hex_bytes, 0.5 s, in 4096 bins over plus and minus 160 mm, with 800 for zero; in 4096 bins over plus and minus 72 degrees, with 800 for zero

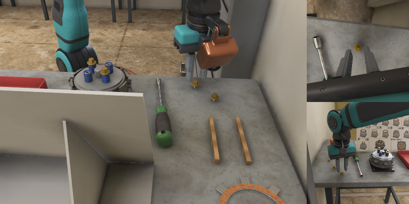R 106 351 570, 0 100 0, 96 0 26, 25. Camera 391, 0 61 79, 100 0 0

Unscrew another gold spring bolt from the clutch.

7365334437FC7FDDA9D49
